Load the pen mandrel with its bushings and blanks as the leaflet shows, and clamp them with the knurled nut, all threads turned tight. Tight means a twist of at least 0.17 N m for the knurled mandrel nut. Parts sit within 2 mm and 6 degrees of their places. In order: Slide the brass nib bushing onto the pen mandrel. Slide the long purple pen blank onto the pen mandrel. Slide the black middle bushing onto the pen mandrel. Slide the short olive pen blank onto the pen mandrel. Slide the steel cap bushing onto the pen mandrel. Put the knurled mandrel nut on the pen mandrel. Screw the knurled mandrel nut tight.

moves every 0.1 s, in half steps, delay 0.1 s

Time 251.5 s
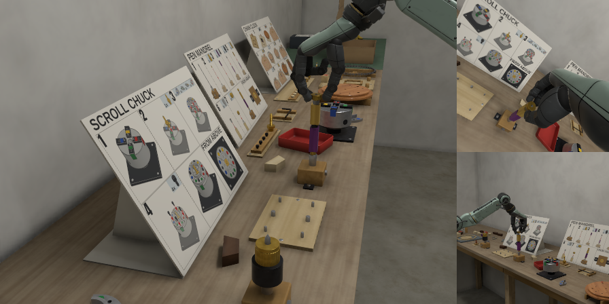C523 R548563486500600500406500535019t520536649i531574651m508575650r487548579e639540430

Rt500502500
Rt501510497i499493498m500494497r500500499
Rt502521492i498487496m499487494r500500497
Rt503530488i497482494m499483492r500500496
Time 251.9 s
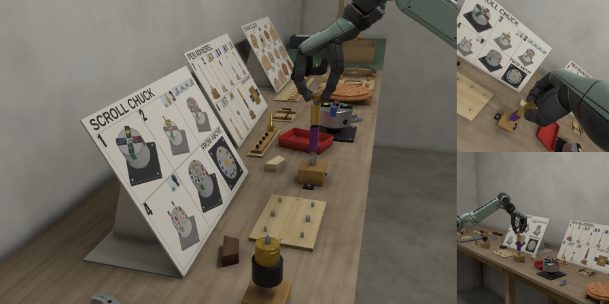C523 R548563486500600500406500535016t520539649i531574650m508575650r487548579e639540430

Rm499484493
Rr500500497
Rr500500497
Rr500500497
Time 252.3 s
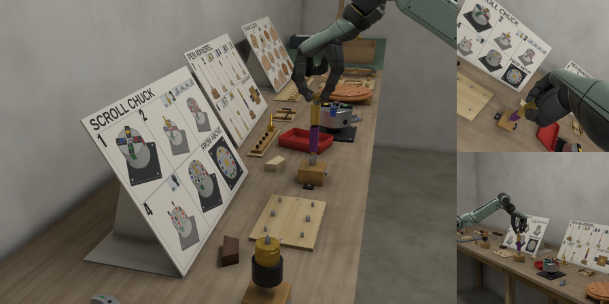C523 R548563486500600500406500535013t520540648i531572650m508573649r487548575e639540430

Rr500501497
Rr500501497
hold
Rr500501497
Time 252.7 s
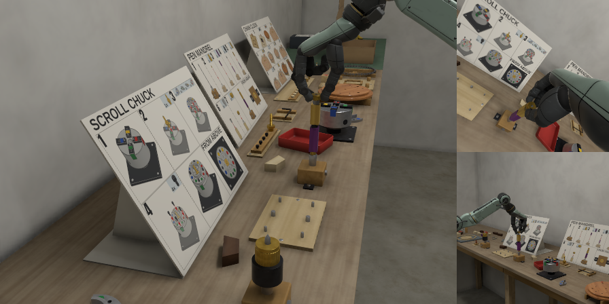C523 R548563486500600500406500535013t520540648i532572650m508573649r487549571e639540430

R500498500501504498500
R500498500501508498500
R502498501500512500500r500502499
R502498501500518500500
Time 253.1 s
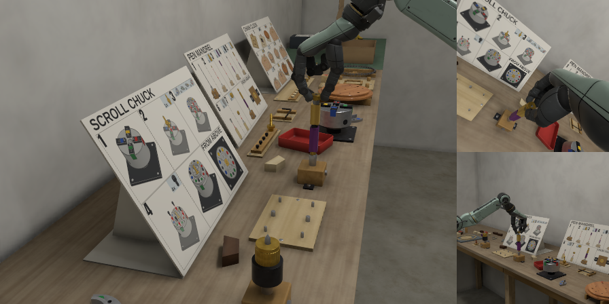C523 R548563486501600500407501538013t519540648i532571650m508573649r487550568e638540429

R502500501502524501500
R502500501502528501500
R502498501500530500500
R500498500500532500500
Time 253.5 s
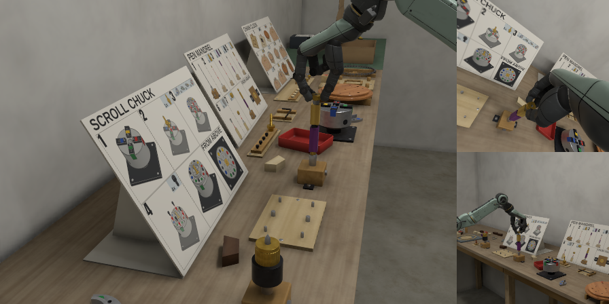C523 R548563486500600500415500553012t517540648i532571650m508572649r487552568e639541427

R502500501501532498500t508528489
R502498501501530498500
R503498502500530500500
R502500504500532500500t511528489
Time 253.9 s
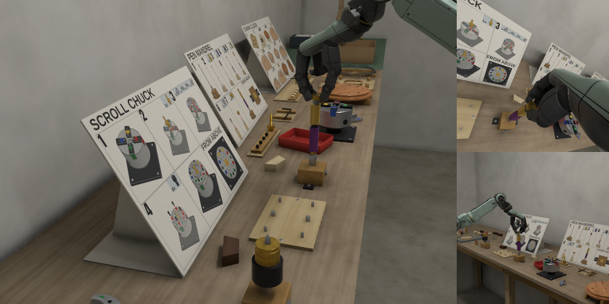C523 R548563486500600500429500571012t515541648i532570649m508573650r487552568e638541424

R505500503501532498500
R505498503501524498500
hold
R506500506498504499500t510528489i496488495m499482492
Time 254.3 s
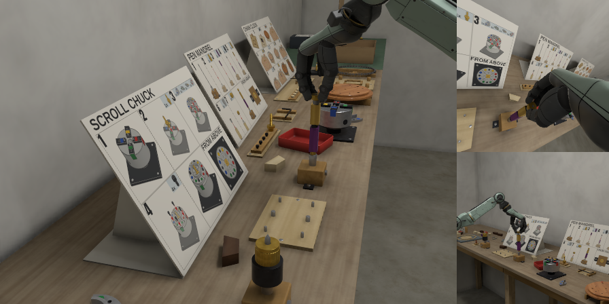C523 R548563485500600501446499584011t517541648i532569649m508575650r487552568e636541423

hold
hold
R509500505500516500500
R509500505500532500500t511528489
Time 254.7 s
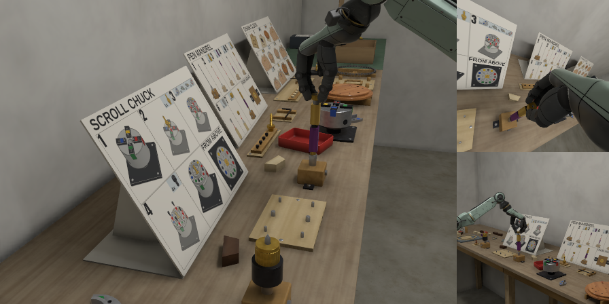C523 R547563486500600500446500584012t517541648i531569649m508575650r487552568e636540423

R509500505501536498500
R510500504499536497500
R506500501498536499500t511529488i496484494m499486494
R506500501501532498500i496482493m499487494
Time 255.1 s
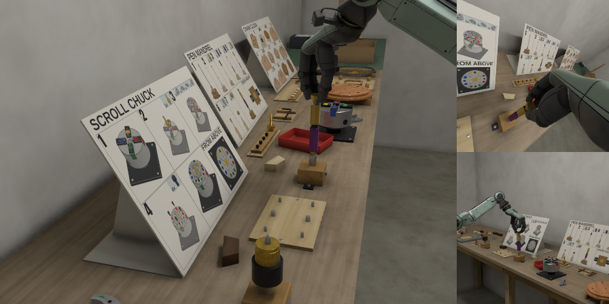C523 R548563486499600500468500595012t518540648i532573650m508571649r487552568e633539422

R503500499501520498500i496480492m499493496
R500500500i496479492m500497499
hold
hold
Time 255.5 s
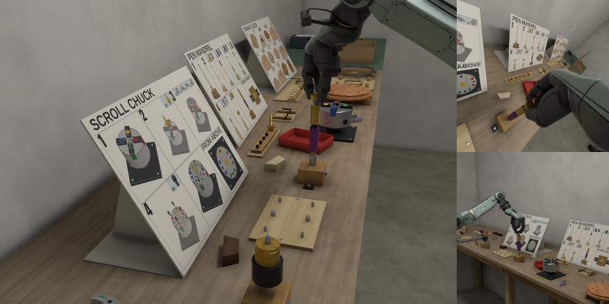C523 R549563486500600501483499599009t519541648i532575651m507564646r487552568e630538422

R499500502500512500500
R497500501500524500500i495477491m500497498
R496500500498528499500
R497500501498528499500
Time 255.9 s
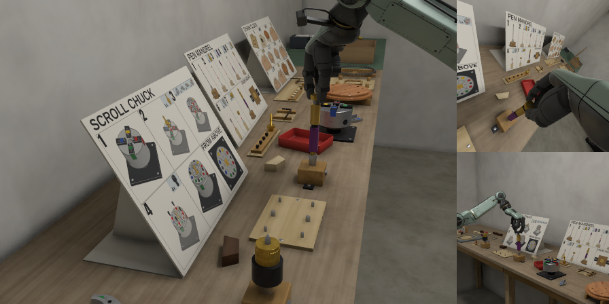C523 R549563486500600501491499600010t519541648i532574651m507565647r487552568e629538422

R497500501500528500500
R497500501500528500500
R497500501500518500500
Rt511529488m500498500
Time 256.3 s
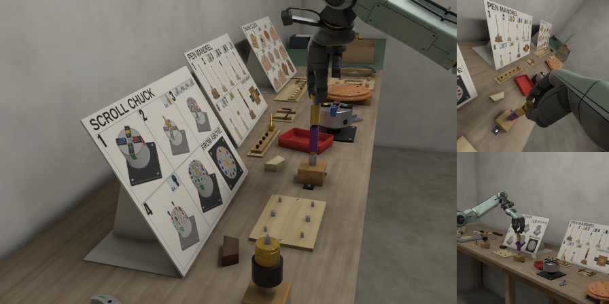C523 R549563486500600500512500599009t518541648i531575651m507565647r487552568e624535423

hold
hold
R499500502
hold
hold
Rt513529488
R500500500
hold
hold
Ri496476490m500499500
R500500500
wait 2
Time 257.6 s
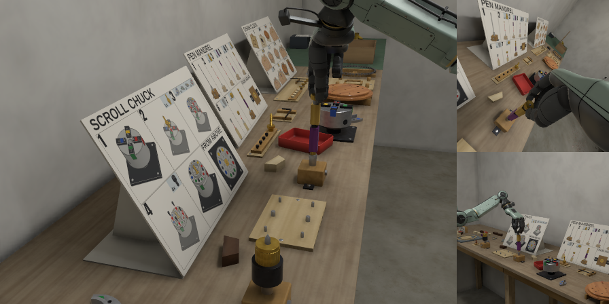C523 R549563486500600501514499599009t519541648i532575651m507565648r487552568e624535423

Ri495475490m500501500
Rt510523492i496480493
Rt504509498i498492498m501500500
Rt500499500i500501500m500499500
Rm500501500
Rt501499500
Ri500501500m500502500
Rt501498500i500502500m500503501
Rt501494500i499506499m500511501r500499503
Rt501489500i499508499m500518501r500497507
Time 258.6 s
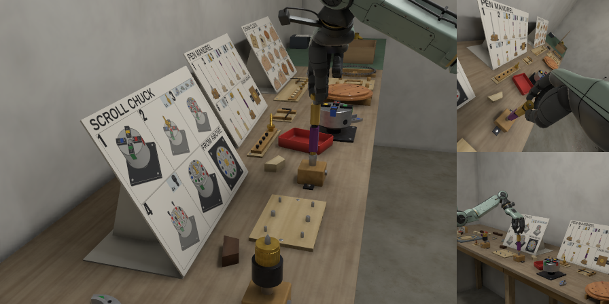C523 R549563486500600500515500599015t519538648i532578651m508568648r487552568e623535423

Rt501488500i499509499m500518501r500497508
Rt500489500i500509500m500514501r500498508
Rt500489501i500509500m500510501
Rt500489501i500510500m500510501r500500503
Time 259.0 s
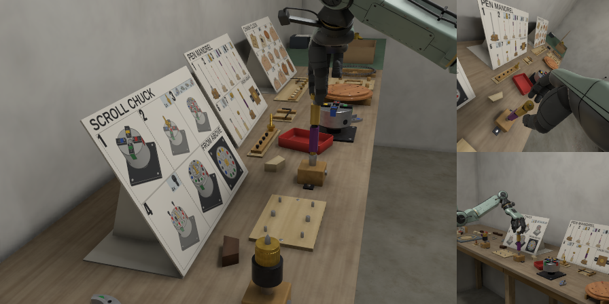C523 R549563486500600500515500599044t519525648i531589650m508588649r487548577e623535423

Rt500489500i500510500m500510500
Rt500493500r500500501
Ri500503500
hold
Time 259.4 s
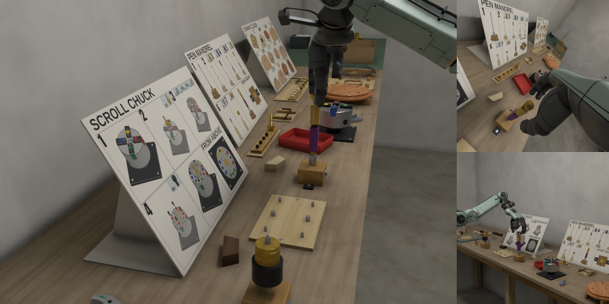C523 R549563486500600500515500599067t519513649i531600650m508599649r487548579e623535423

hold
R500498500
R497488501
R495476501
R496460500
R498446499
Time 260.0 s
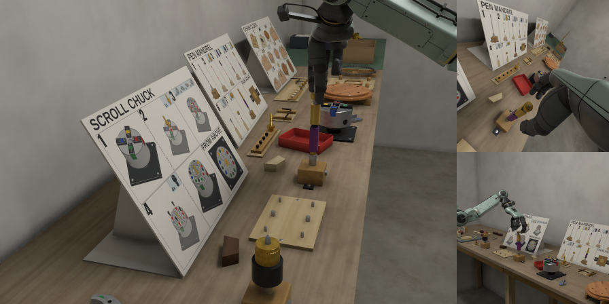C523 R548560486500600500515500599068t519512649i531600650m508599649r487548579e622534423

R500448500
R500462500
R500480500498500499500
hold
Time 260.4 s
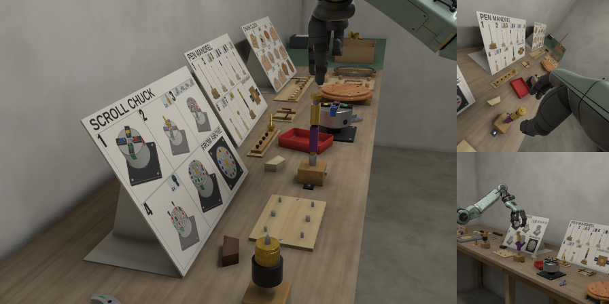C523 R548550486500600500515500599068t519512649i531600650m508599649r487548579e619532425

hold
hold
R500506500500486500500t500502500i500498500m500499500
R500512500500472500500t500506500i500495500m500495500
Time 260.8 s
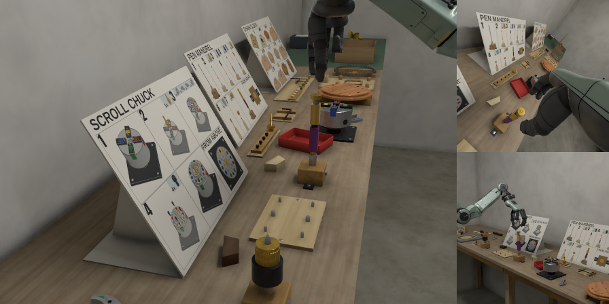C523 R548549486500600500514500599068t519512649i531600650m508599649r487548579e618531425

R500514500500468500500t500509500i500492500m500492500
R500516500500466500500t500511500i500490500m500490500
R499516502500466500500t500511500i500489500m500489500
R500516500501466503500t500510500i500489500m500489500
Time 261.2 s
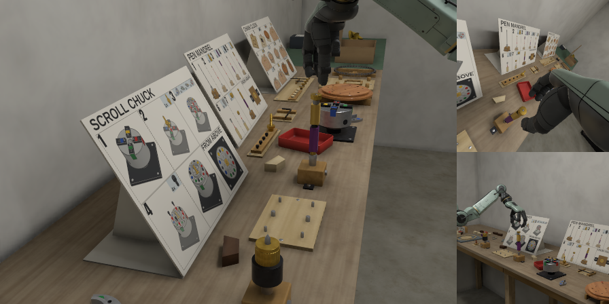C523 R548552486501600500491500600052t519521649i531592650m508592649r487548579e624535424

R500516500501466503500t500502499i499498500m500499500
R500516500500466500500t501512497i499493498m500494498r500500498
R500520500500466500500t500501500i500498500m500498500r500500501
R500526500499466502500t500502501r500500501
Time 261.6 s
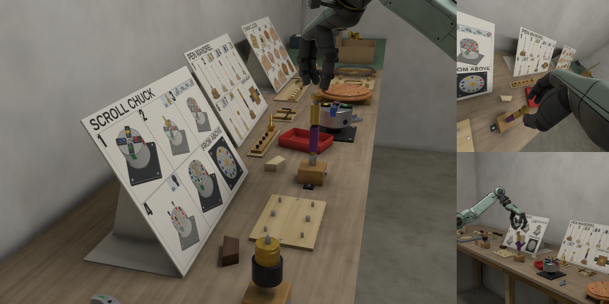C523 R548556486501600500465500594035t520529648i530584650m508584649r487548579e630538424

R500530500499472502500t500505499i500497500m500497500r500500499
R502532501500478500500t500499500i500500501m500500501r499500500
R500520500500488500500i500501500r500500501
Rr500500501
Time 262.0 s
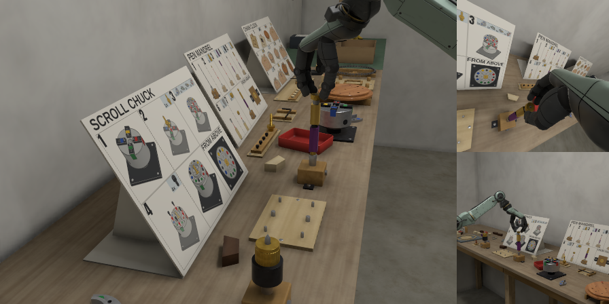C523 R548562486501600500445500584025t520535647i531579650m508580649r487548579e635540423

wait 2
Rt500501500i500499500m500498499
Rt500504500i500496500m500494499
Rm500495500
Rt500504500i500495500m500496500
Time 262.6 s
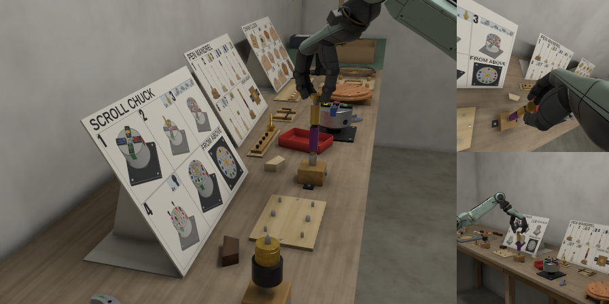C523 R548563486500600500444500583028t519532648i531580650m508579649r487548580e636540423

Rt500503500i500495500m500496500
Rt500503500i500495500m500495500
Rt500503500i500495500
Rt500503500i500495500m500501500
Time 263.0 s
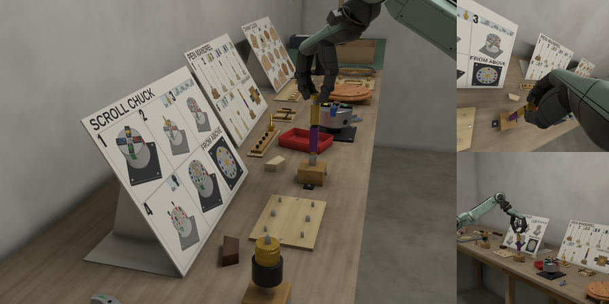C523 R548563486500600500444500583018t520536648i531574650m508574650r487548580e636540423

Rt500504499i499498499m500497498
R501502498t501516495i498493497m500492496r500500497
Rt502521493i498491496m500488495r500500496
Ri498490497m500489496
Ri498490497r500500496
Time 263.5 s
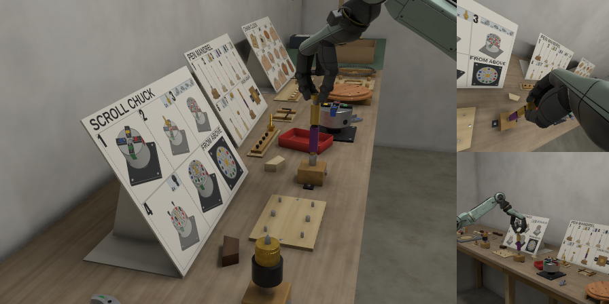C523 R548563486500600500444500583014t519539648i531572650m508573649r487548577e636540423

hold
Rr500500497
Rr500501497
hold
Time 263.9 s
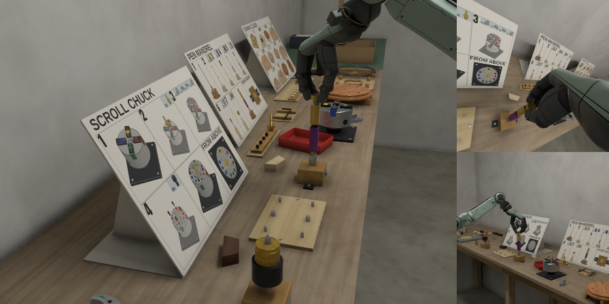C523 R548563486500600500444500583014t519539648i530572650m508572649r487548573e636540423

Rr500501497
hold
Rr500501497
R500500500500502500500
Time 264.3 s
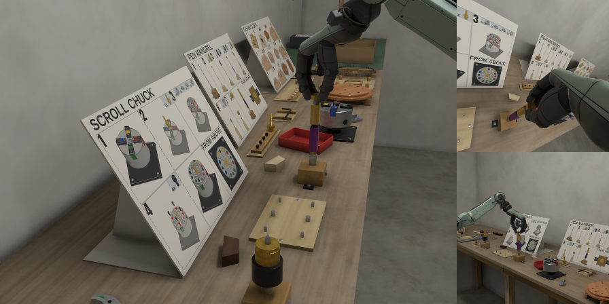C523 R548563486500600500444500583014t519539648i530572650m508572649r487550570e636540423

R500500500500506500500
R500500500500510500500r500501499
R500500500500514500500
R500500500500520500500
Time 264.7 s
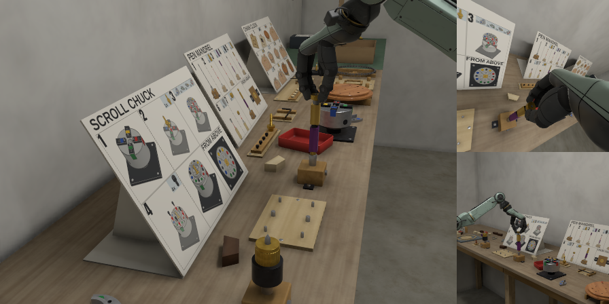C523 R548563486500600500449500586014t519539648i530572650m508572650r486551568e635540423

R500500500500528500500t504522492i499489496m499488495
R502500501500530500500t505525491i498487495m499486494
R502500501500530500500t507528489i498486495m499485493
R500500500500532500500
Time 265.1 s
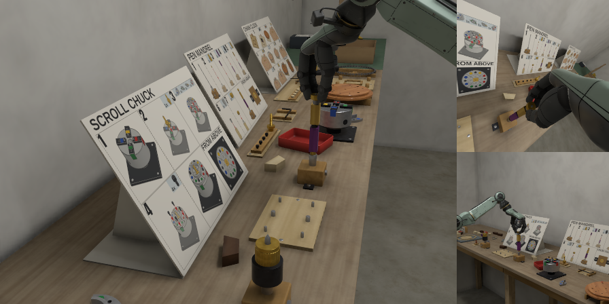C523 R548563486500600500467500594013t517539648i532571649m508572649r486551567e633539422

R502500501501532498500i497487495
R502498501501530498500
R502498501498530499500
R504500500498532499500t509527490m499484493
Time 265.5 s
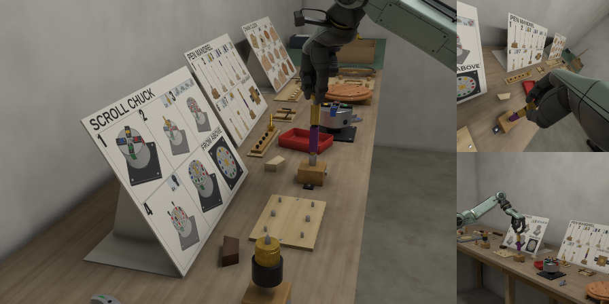C523 R547563486500600500490500599012t516540647i532570649m508573650r486551567e629538422

R504498500500530500500
R504498500500518500500
Rt510528489
hold
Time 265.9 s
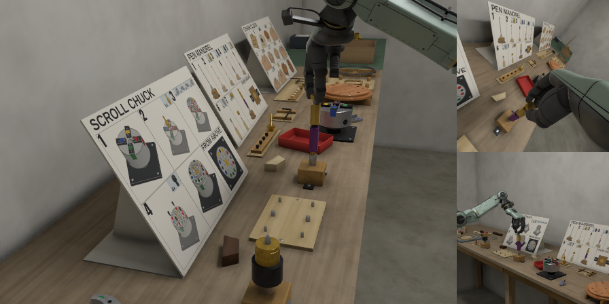C523 R548563486499600500506500600012t517540648i532571649m508570649r486551567e625536423

R500500500
Rt508521493i497489496m499491496
Rt503507498i499496499m500497499
Rt500499500i500501500m500501500
hold
Ri500501500
Rt501500500i500501500m500501500
Rt501498500i500503500m500503500
Rt502493500i499507500m500509500r500499503
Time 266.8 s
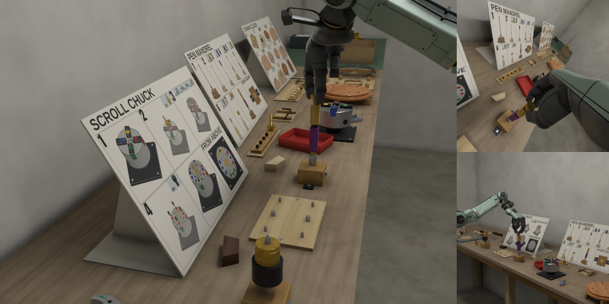C523 R548563486500600500507500600016t516538648i533574650m508572649r486551567e624535423

Rt502492501i499508500m500511500r500497507
Rt502495501i499505500m500507500r500498509
Rm500502500r500498508
Rt501501500r500500505
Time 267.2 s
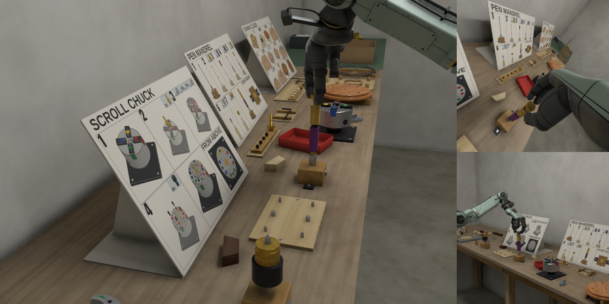C523 R548563486500600500507500600032t518530649i532582650m508582649r487549574e624535423

Rr500500503
hold
Rr500500501
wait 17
R500484500t500497500i499503500m500503500
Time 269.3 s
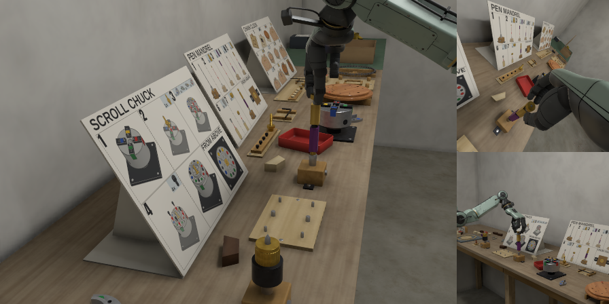C523 R548563486500600500507500600031t519531648i531582650m508582649r487548579e624535423

R500468500t500495500i499504500m500504500
R497454505500502500500t500496500
R491448511500504500500
R473460528501512503500
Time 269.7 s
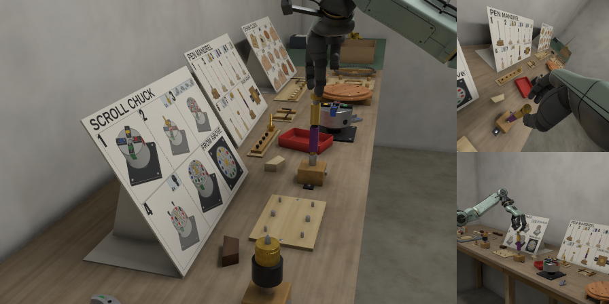C523 R548557486500600500507500600039t519527649i530585650m508585649r487548579e622534424

R458480545501518503500
R453492553501520503500
R452494555501520505500
R452494555501520505500
